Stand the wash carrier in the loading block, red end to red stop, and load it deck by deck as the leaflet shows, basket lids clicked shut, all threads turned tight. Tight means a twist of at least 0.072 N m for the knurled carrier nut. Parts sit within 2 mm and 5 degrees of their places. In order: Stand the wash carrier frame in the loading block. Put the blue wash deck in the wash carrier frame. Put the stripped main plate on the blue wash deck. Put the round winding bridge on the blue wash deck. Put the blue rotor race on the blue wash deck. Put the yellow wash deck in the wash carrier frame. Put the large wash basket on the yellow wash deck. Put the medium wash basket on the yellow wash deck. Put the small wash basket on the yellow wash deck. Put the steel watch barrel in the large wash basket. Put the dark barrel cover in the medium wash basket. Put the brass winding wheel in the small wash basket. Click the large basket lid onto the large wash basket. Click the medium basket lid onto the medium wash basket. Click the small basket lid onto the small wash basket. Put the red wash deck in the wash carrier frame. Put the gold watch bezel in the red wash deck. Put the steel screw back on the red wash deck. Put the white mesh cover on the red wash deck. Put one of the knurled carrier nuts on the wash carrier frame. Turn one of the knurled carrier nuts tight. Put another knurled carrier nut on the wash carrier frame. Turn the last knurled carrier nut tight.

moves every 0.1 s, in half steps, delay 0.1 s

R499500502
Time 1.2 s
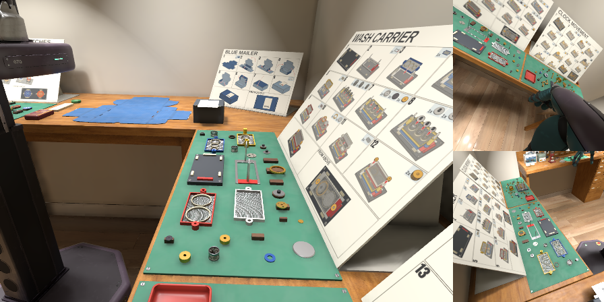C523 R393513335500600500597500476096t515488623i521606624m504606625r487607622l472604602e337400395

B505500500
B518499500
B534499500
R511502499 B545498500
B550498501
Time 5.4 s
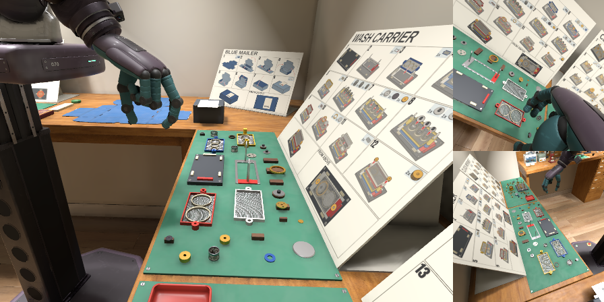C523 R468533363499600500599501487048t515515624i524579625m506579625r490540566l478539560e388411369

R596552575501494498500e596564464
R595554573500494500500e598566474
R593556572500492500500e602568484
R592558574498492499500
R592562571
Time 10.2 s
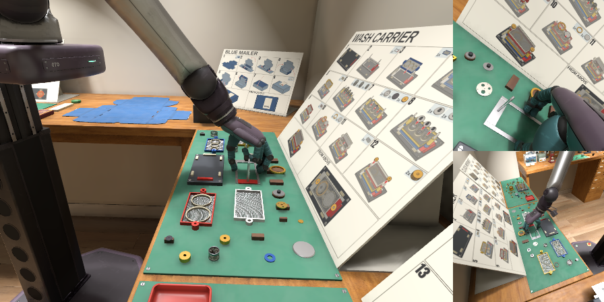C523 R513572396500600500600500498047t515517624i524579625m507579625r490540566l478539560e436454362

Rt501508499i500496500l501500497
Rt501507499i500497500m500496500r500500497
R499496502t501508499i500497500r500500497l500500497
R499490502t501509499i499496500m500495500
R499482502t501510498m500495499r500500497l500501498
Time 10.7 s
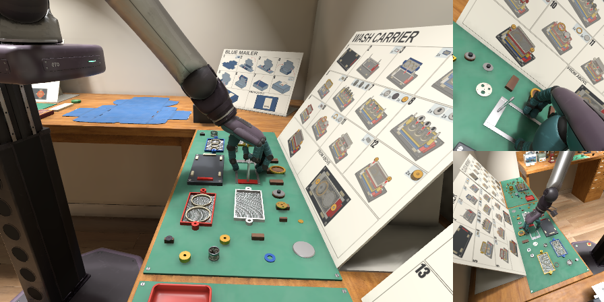C523 R513572396501600500600499498041t515520624i524575625m506577625r490540562l479539556e436454362

R497474500t501511498i499495499m500494498l501501498
R497478500t501512498m500493498r500501497l501501498
Rl500501498
Rr500501498
hold
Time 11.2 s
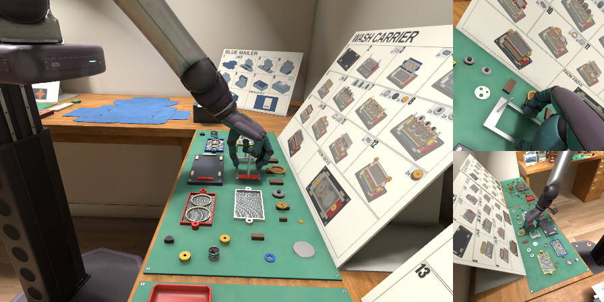C523 R513568396501600500600499498040t515521624i523575625m506577625r490541558l479540553e436450363

Rr500501499l500501499
hold
R497492500
R496486499r499501499
R487478500
R476472501
R459472500
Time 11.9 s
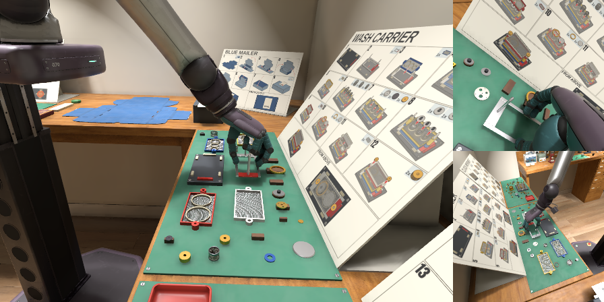C523 R513567396500600500600500498040t515521624i523575625m506577625r490542556l478542551e435448363

R443474501e460478476
R427480498502502501500e449488464
R415488501
R410498500
R419510502
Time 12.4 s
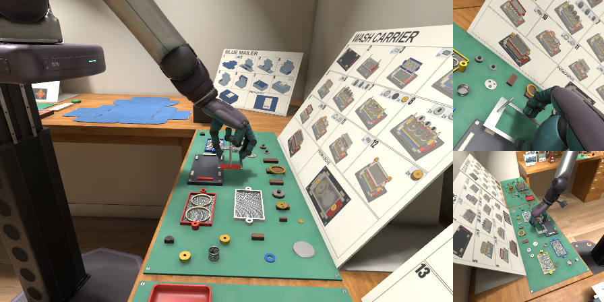C523 R501562396500600501600500497040t515521624i523575625m506577625r490542556l478542551e426445358

R438518501
R462524503
R482520501
hold
hold
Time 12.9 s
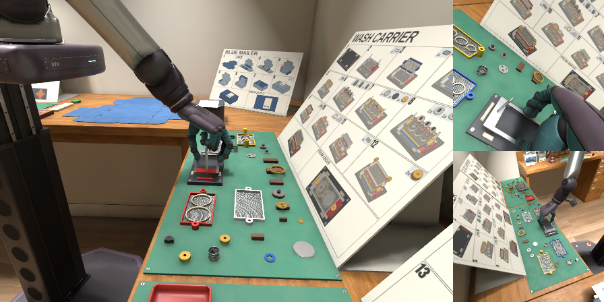C523 R489566396500600501600500497040t515521624i523575625m506577625r490542556l478542551e419449351

R499500502
hold
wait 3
R497500500498502499500
R496502502
R496504502
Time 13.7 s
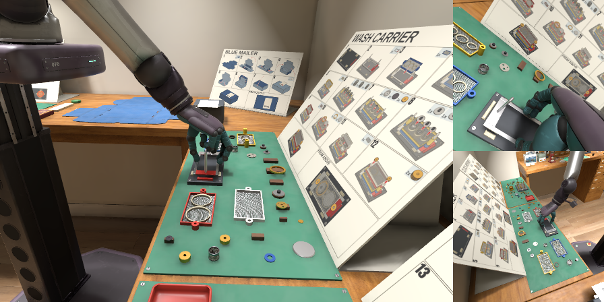C523 R489566396500600501600500497040t515521624i523575625m506577625r490542556l478542551e419450351

R499506502
R499508502
R499508502
R499508502e498518493
Re496514492
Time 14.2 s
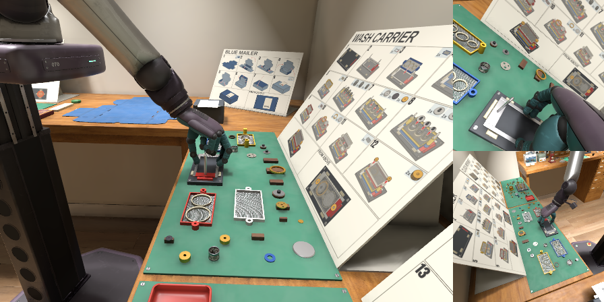C523 R489568397500600500600500496040t515521624i523575625m506577625r490542556l478542551e419452350

R498502499
Rt501508499i500497500m500495499r500500502l501499501
R497500500t501501499i500500501m500498499r500498506l501498505
Rt500496500i500502500m500499500r500499505l500499505
Rt500495500m500499500r500499507l500499504
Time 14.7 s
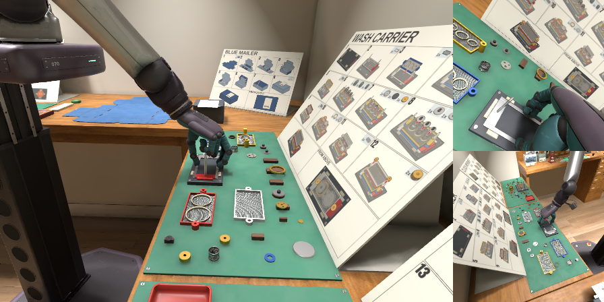C523 R489569397500600500600500496041t515520624i523575626m506577625r490541560l479540554e419454349

Ri500503500
Rt500498500i500501500r501499503l500500502
Rr500500502
Rl500500502
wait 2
R499486504t500498500i500502500m500502500l501499501
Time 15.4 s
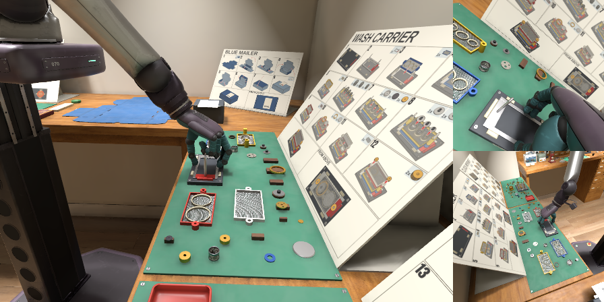C523 R489569397500600500600500496046t515516624i523577625m506577625r490541566l478540559e419454349

R499474514
R502462540
R503462569
R508468602500498500500
R508478624e572502550
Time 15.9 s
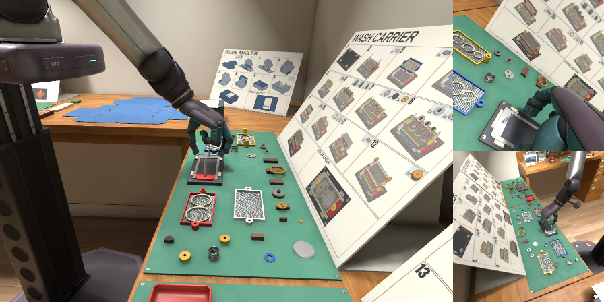C523 R489563404500600500600500496049t515515624i523579625m506579625r490541566l479539560e421449352

R508492634e583522556
R508504634e588538560
R505518619500498500500e582546561
R505528599e571550555
R503534564e552548541
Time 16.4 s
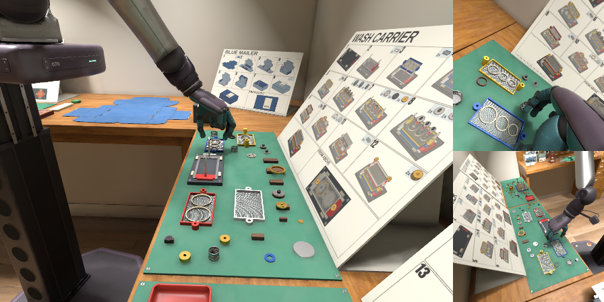C523 R492563431500600500600500498049t515515624i523579625m506579625r490541566l479539560e438453364

R500534536e532540523
R497524513e515528510
Re506516502
hold
hold
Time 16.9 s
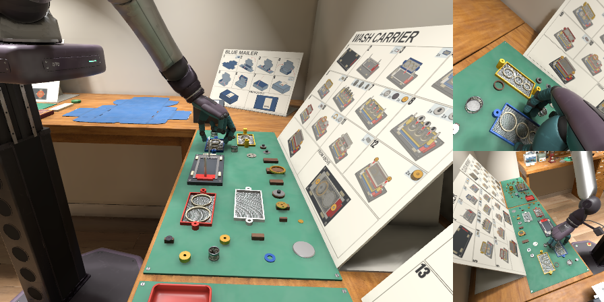C523 R492569437500600500600500498049t515515624i523579625m506579625r490541566l479539560e445461369

hold
R498504499
R498508499
R498512499499500502500
R498512499
R498508499
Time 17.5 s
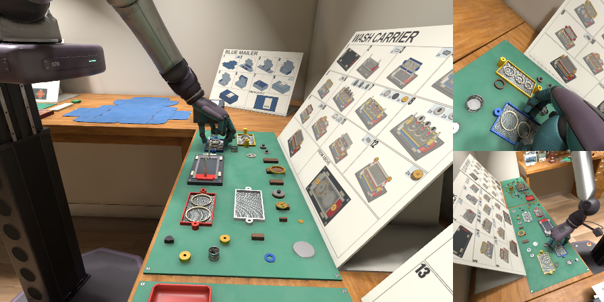C523 R492570437500600500600500498049t515515624i523579625m506579625r490541566l479539560e446462369

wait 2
Rt501503500i500499500m500499500
Rt501508499i500496500m500496499r500500498l500500499
Rr500500497l500500498
Rt501508500l501500497
R498500499i500497500m500497500r500500497
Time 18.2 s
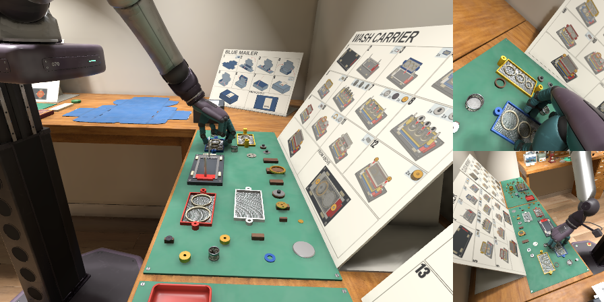C523 R492571437500600500600500498043t515519623i524577625m506577625r490540564l478539558e446462370

R498496499t500506500i500497500m500496500r500500497l501501498
R498490499t500507499i500496500l500501498
R498480499t500508499r500501497
R497474500t501508499i500497500m500495499l500501498
R497478500t501509498i500497499r500501497l500501498
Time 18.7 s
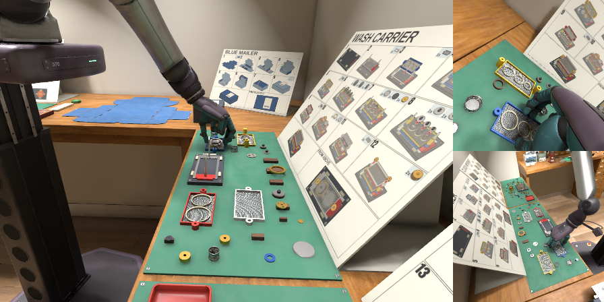C523 R492569437500600500600500498040t515521624i524574625m506577625r490541561l479540555e446461370

Rt501510498i499496499m500494498l500501498
Rt501511498m500493498r500501498l500501498
Rr500501498l500501498
Rr500501498
hold
R497494500e497504495
R498486499e496496499
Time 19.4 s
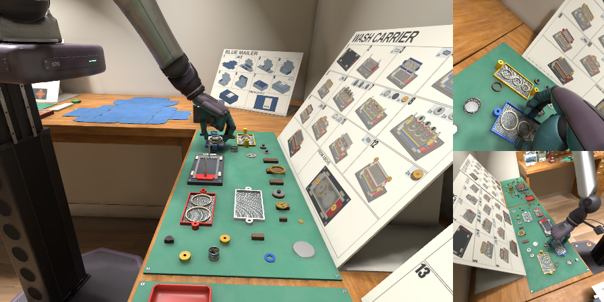C523 R492567437500600500600500498040t515521624i523574625m507577625r490542557l478542551e445458370

R498474496e489482494
R498462490
R497450482
R494440469
R493436448500502500500
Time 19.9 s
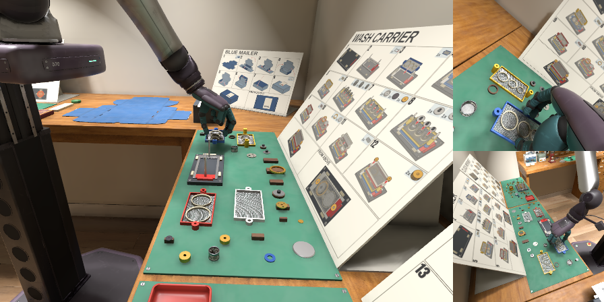C523 R492561436500600500600500498040t515521624i523574625m507577625r490542556l478542551e443453369

R492436427501502498500e428430468
R490444407e414436460
R488458390e407446456
R487474382500502500500e410458459
R489488383
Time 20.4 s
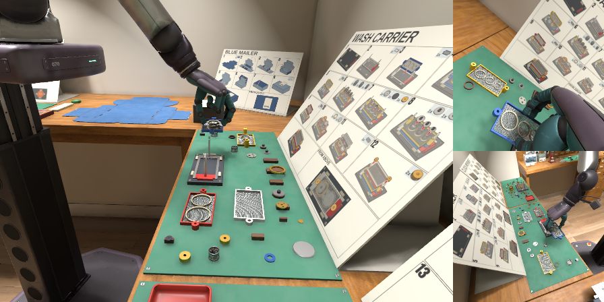C523 R491549420500600500600500497040t515521624i523574625m507577625r490542556l478542551e427439362

R490500394501502498500
R490508410
R491516434
R493522461
R497520482
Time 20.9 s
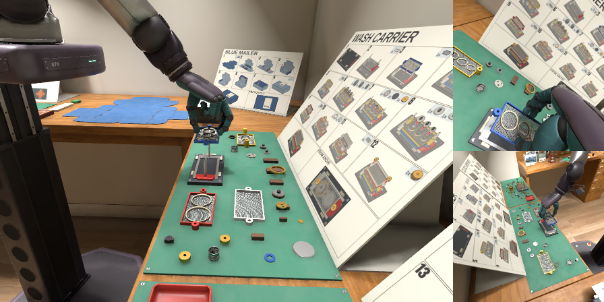C523 R489549399501600501600499496040t515521624i523574625m507577625r490542556l478542551e414435355

hold
R498504499
hold
hold
hold
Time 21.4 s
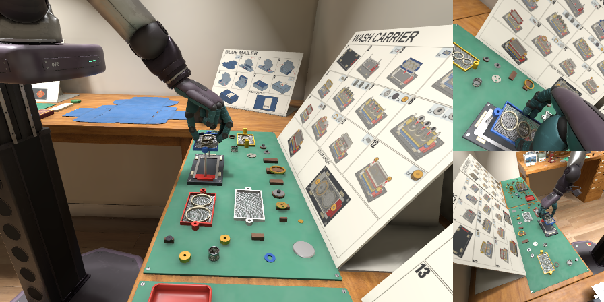C523 R489552397501600501600499496040t515521624i523574625m507577625r490542556l478542551e413438354

R499500502
R502500501499502502500
R502502501
R500504500
R499508502
R497508500
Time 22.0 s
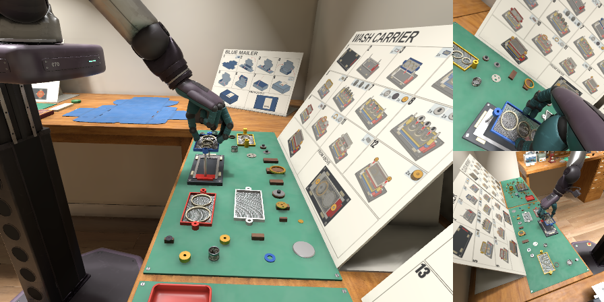C523 R489553397500600500600500495040t515521624i523574625m507577625r490542556l478542551e414438354

R497510500e499520489
R497510500e499520489
R499514502
R499518502
R499520502
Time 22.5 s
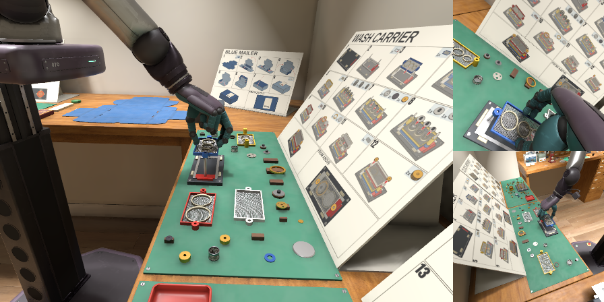C523 R489555397500600500600500495040t515521624i523574625m507577625r490542556l478542551e414441352

R499522502
R499522502
R497522500
R497522500
R497522500
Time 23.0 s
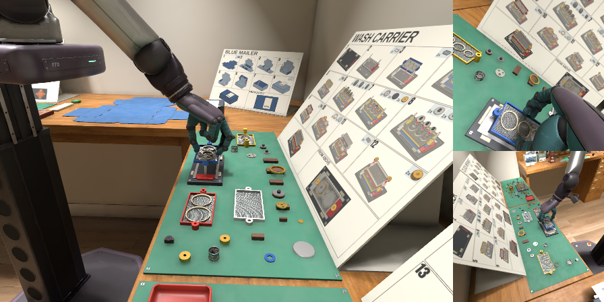C523 R489560397500600500600500495040t515521624i523574625m507577625r490542556l478542551e416447350

R498522499
R499524502
R500522500
R499522502
hold
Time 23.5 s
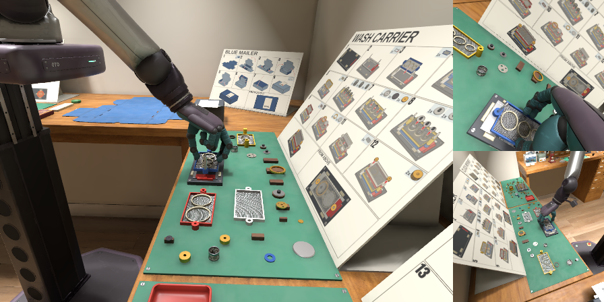C523 R489565397500600500600500495040t515521624i523574625m507577625r490542556l478542551e417452349

R497508500r500501499
Rt501507499i500498500m499495499r500500501l501499501
Rt501500500i500501500m500498500r500497504l500499503
Rt500496500i501503500m500501500r500496507l500498504
Rt500495500i501504500r500498508l501498507
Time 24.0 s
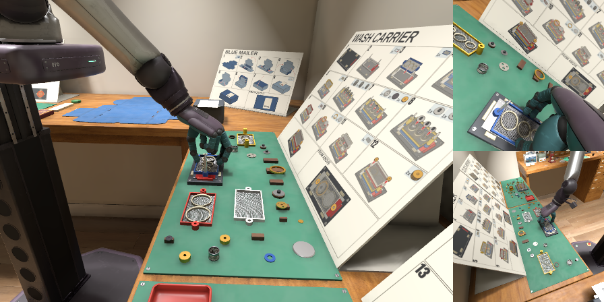C523 R489567397500600500600500495040t515520624i523574625m506577625r490541559l478541553e417454348

Rt500495500
Ri500501500
Rt500499500r500501501
R499496502
R499488502e494496498
R499480502e493488499
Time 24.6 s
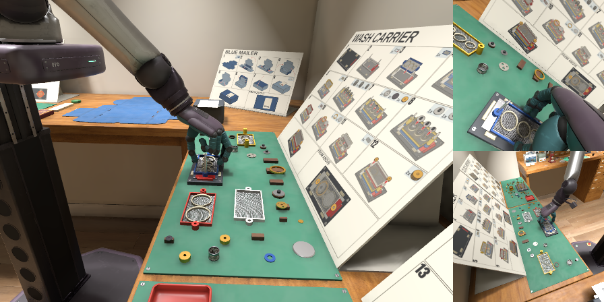C523 R489567396500600500600500495047t515515624i524578625m507578625r490540566l479539559e417454348

R497482500e494488501
Re497490500
hold
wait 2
Rt500497501i499504501m499495498
Rt500489502i497513502m498480487
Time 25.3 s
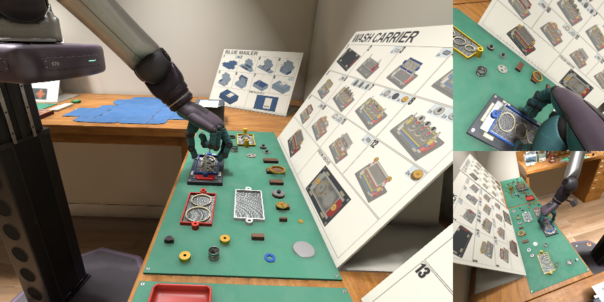C523 R489564397500600500600500495047t515515624i524578625m507578625r490540566l479539559e416452348

Rt500480500i495521500m499471472
Rt500477498i493520498m500472458
Rt500482497i494515497m502485464
Rm501495478
hold
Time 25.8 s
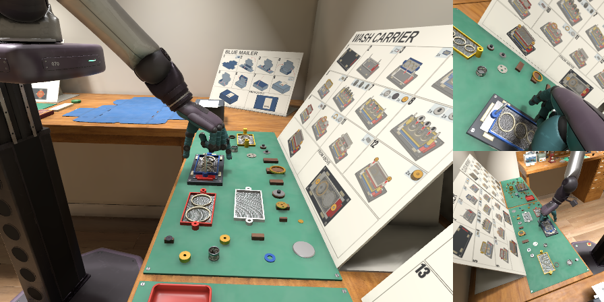C523 R489564397500600500600500495067t515491624i517602625m506544584r490540566l479539559e416452348

Rm500500497
Rt501505502i500495502m500500498
R499494502t501512502i500489502
R499490502t500511501i500489501
R500482503t500512499i500488497
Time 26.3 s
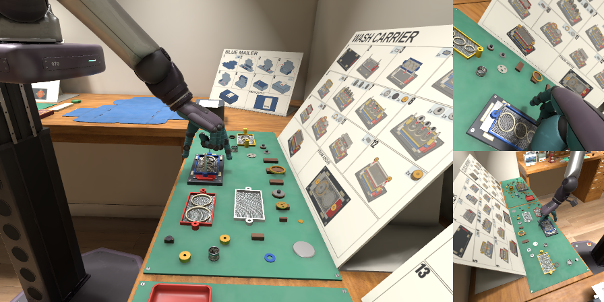C523 R489564397500600500600500495060t516495625i515597626m506544574r490540566l479539559e416452348

R502476504t500509495i500490492
R507470508t500511489i501486483
R513468513t501512484i501489485
R522466520t501510486i501490490
R531466525t501512491i501490497
